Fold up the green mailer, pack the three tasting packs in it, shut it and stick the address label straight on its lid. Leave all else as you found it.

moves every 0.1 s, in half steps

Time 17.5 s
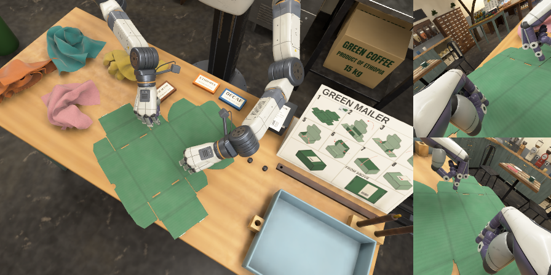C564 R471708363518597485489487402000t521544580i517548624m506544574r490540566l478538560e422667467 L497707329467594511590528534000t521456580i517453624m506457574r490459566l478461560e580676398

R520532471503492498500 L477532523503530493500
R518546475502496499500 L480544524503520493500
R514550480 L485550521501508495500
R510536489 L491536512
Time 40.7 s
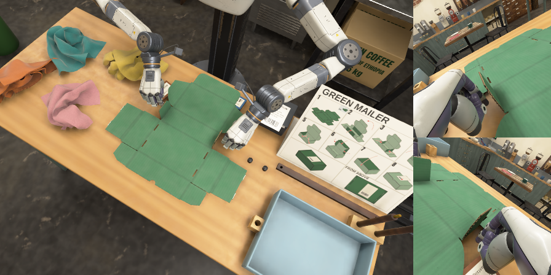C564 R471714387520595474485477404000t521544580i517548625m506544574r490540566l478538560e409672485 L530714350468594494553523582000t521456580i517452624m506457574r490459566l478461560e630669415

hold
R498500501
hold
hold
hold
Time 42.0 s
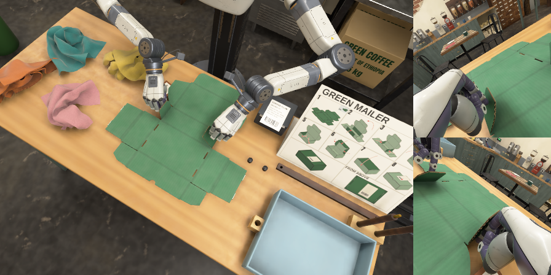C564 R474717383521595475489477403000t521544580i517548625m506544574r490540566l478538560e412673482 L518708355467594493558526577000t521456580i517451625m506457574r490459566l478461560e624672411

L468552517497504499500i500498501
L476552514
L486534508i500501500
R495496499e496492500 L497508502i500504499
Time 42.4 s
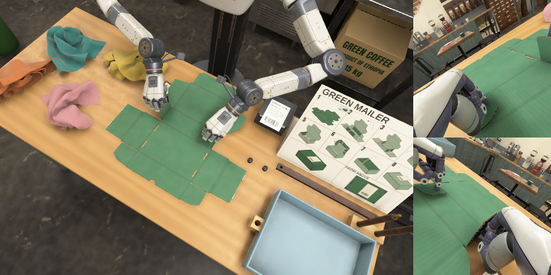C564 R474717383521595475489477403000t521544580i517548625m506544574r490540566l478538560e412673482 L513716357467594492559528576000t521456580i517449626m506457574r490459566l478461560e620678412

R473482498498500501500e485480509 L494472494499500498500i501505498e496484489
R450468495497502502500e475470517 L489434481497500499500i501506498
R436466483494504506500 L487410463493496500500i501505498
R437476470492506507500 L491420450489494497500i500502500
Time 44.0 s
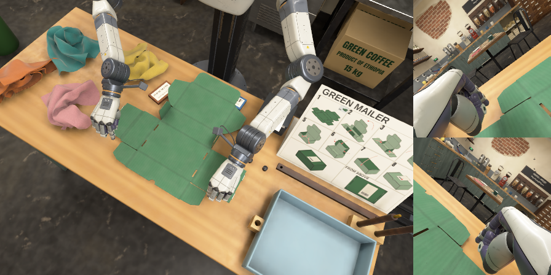C564 R432710349495589455481455413000t521544580i517548625m506544574r490540566l478538560e418668472 L517710300475589463549545575000t521456580i518453624m506457574r490459566l478461560e594673399

hold
L501500502
R500504500 L500506500
R502522496 L496524500
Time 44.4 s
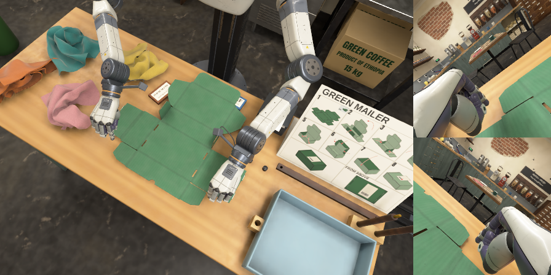C564 R432710349495589455481455413000t521544580i517548625m506544574r490540566l478538560e418668472 L518710299475589462549546574000t521456580i518453624m506457574r490459566l478461560e594673399

R506538494e515516493 L490540503
R507544496e516520495 L490542503
R507536496e514518496 L494534501
R509522495e513514494 L491522505
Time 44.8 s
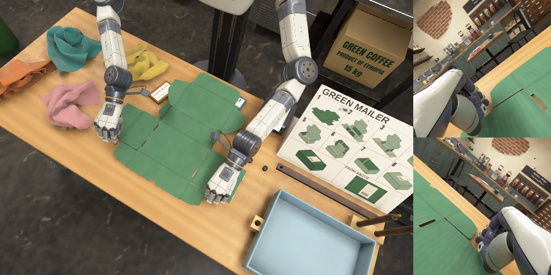C564 R433718348495589455481455413000t521544580i517548625m506544574r490540566l478538560e421672471 L516718300475589462549546574000t521456580i518453624m506457574r490459566l478461560e591676400

R512506493e511506491 L486508508
R514502492e511504491 L485504509i499500500
R515502491e510502494 L484504508
R515502493e508502493
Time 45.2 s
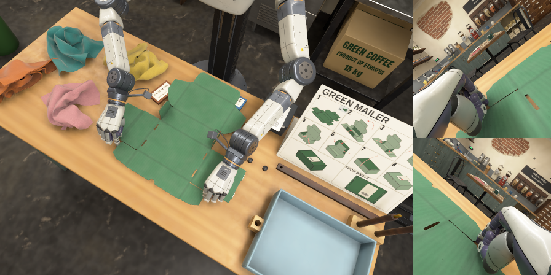C564 R434719347494589455480455413000t521544580i517547624m506544574r490540566l478538560e423673469 L514719301475589461549546574000t521456580i517452625m506457574r490459566l478461560e590678400

R513502494499498498500e504500495
R513494494498492492500 L489496504505506504500
R513484494497488488500 L489488504508508509500
R513478494497484483500i499502501 L489480504509510515500
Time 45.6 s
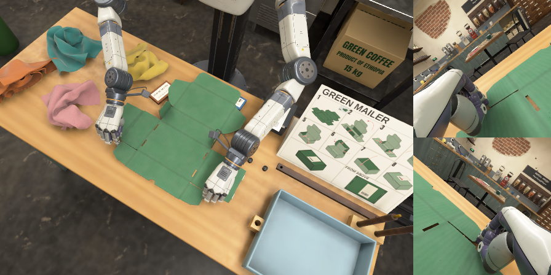C564 R434718347499589454481455413000t521544580i518546624m506544574r490540566l478538560e421671470 L514718301473589464549545575000t521456580i517451625m506457574r490459566l478461560e591676399

R513472494497482483500 L487474506509510515500i500502499
R515474493497488488500i499504501 L484474508507508512500
R516478492499494494500 L482480509504506507500
R516490495498496497500 L484490508i500501500
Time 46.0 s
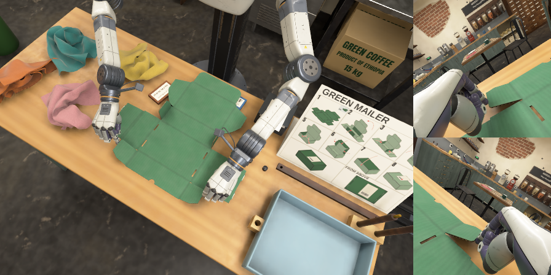C564 R436713346509588453484455412000t521544580i518546624m506544574r490540566l478538560e419666470 L513713302464588470549545575000t521456580i517450625m506457574r490459566l478461560e593672398

Li500501500
Ri499505502 L493500504501500502500i500502500
L497498502i501505499
R502500499i499505502
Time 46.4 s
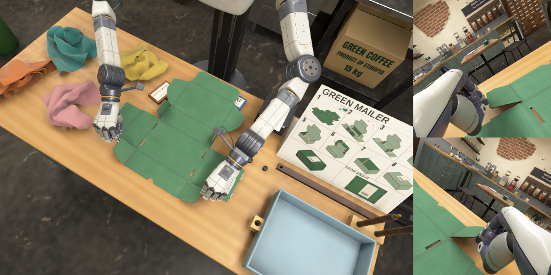C564 R437712346511587452485454412000t521544580i517548625m506544574r490540566l478538560e419666470 L512712302463588470549546575000t521456580i517451625m506457574r490459566l478461560e593673398

hold
Ri500499500 Li500499500
Ri500498499 L503500501
R499504498 L515504498496494493500
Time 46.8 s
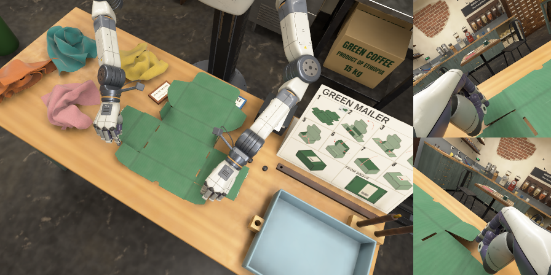C564 R437712346511587453485454412000t521544580i517549625m506544574r490540566l478538560e419666469 L512712302463588470549545574000t521456580i518455624m506457574r490459566l478461560e592673398

R498508497 L528508497493488488500e518498503
R497512495500498500500 L535510495491486485500
R495512496 L535512495492486486500
L522524498495490491500
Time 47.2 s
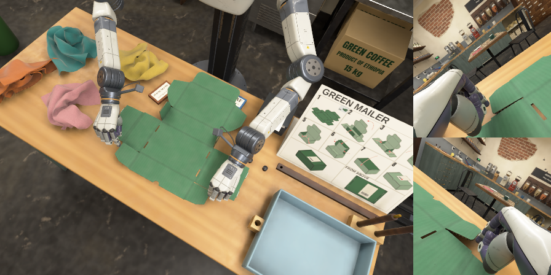C564 R436714345511587452486454412000t521544580i517548624m506544574r490540566l478538560e420666468 L519714301475589462546545576000t521456580i518455624m506457574r490459566l478461560e596674400

R500502500 L505536501
R509488495 L490528503
R520474490 L489512504
R527464486i499503501
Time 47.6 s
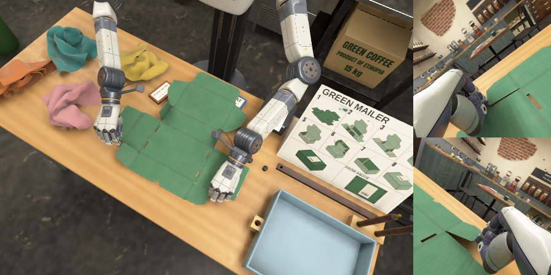C564 R437713344511587453486454412000t521544580i517548624m506544574r490540566l478538560e421665468 L519719301477589461545546577000t521456580i518455624m506457574r490459566l478461560e595677401

R532466483500498500500 Li499498501
R542470477499488498500 L492504502i499498501
R552478473501480497500i500502501 Li499497501
R546488475501480497500e530434461
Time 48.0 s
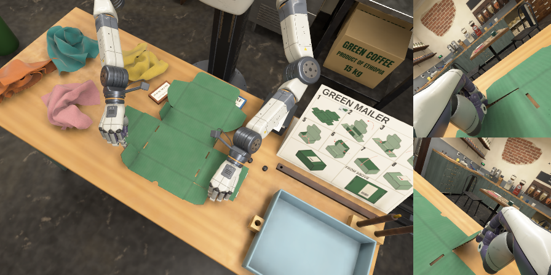C564 R446706340516587453492454412000t521544580i517551625m506544574r490540566l478538560e424658462 L518719302477589461545546577000t521456580i517452624m506457574r490459566l478461560e595677401

R528498481502486499500e528458469
R518502484502490499500i500496499
R521506485501490497500i500496498 Li500499500
R524510486501488497500i501496498 L497504499
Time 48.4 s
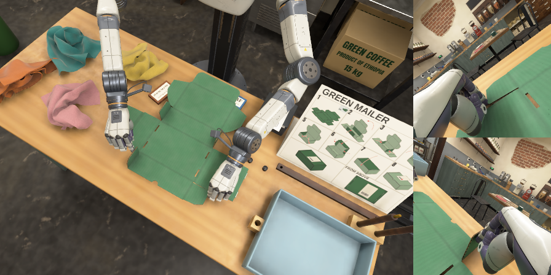C564 R452705336520587455500455411000t521544580i517547624m506544574r490540566l478538560e429655458 L518719302477589461545546577000t521456580i517452625m506457574r490459566l478461560e595678401

R529518482501484497500i501496499
R533524478501480497500i500499500 Li500501500
R536536478501480497500i500499500 Li500501500
R534550482500486500500 Li500502500
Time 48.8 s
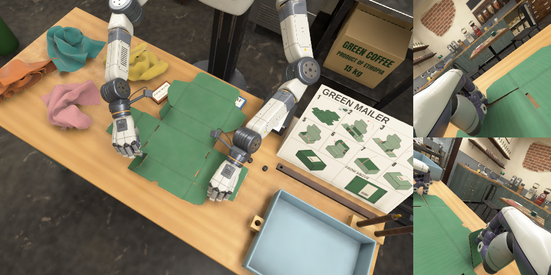C564 R459710332528587459510455411000t521544580i518544623m506544574r490540566l478538560e442667453 L518719302477589461545546577000t521456580i517452625m506457574r490459566l478461560e595678401

R527554486e594504466 Li500499500
R516538492i500502500e566494474 L490504503i500499500
Ri499503501e528496488 L484502508i500501500
Ri499502501 L484492508507506508500
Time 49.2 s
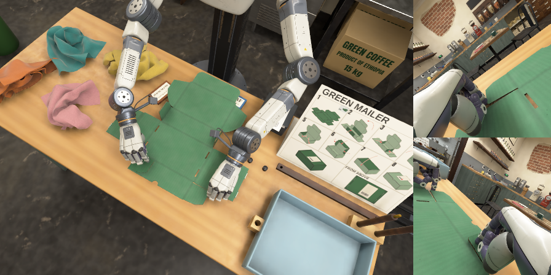C564 R463716331529587460512455412000t521544580i518545623m506544574r490540566l478538560e455667449 L518719302477589461545546577000t521456580i517450625m506457574r490459566l478461560e594678401

Ri499502501 L486478504509512515500i501504499
L491470501509512518500i500502499
Ri499505501 L486468504508508514500i500502499
Ri499504501 L475460508508508509500
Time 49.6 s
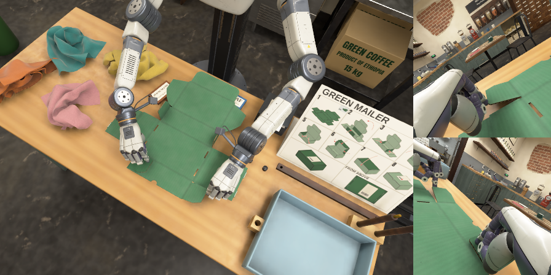C564 R462716330529587460512455412000t521543580i518544623m506544574r490540566l478538560e455667449 L516713303466588468545546577000t521456580i517452624m506457574r490459566l478461560e596672399

L463454516506510506500
L451462523505516504500
Ri499505501 L444478527507524503500
Ri499506501 L443496525507528500500i500499500
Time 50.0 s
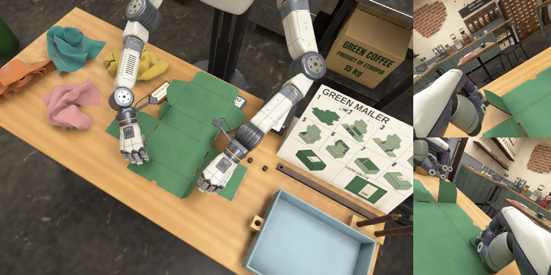C564 R462716331529587460512455412000t521543581i518544623m506544574r490540566l478538560e455667449 L507705308460588475552544573000t521456580i518454624m506457574r490459566l478461560e594669397

Ri499506502 L443514522507530500500i500499500
Ri499507502 L445528521505528501500
Ri499507502 L451540520505526501500i500499500
Ri498508502 L461552517504516500500
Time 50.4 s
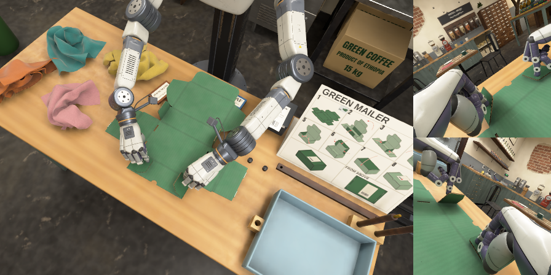C564 R463716331529587460512455412000t521543580i518545623m506544574r490540566l478538560e455667449 L496710314456589488566541563000t521456580i518455624m506457574r490459566l478461560e584672397

L470556511
Ri498508502 L484538505500502500500
Ri498509502 L496516500
Li499498501
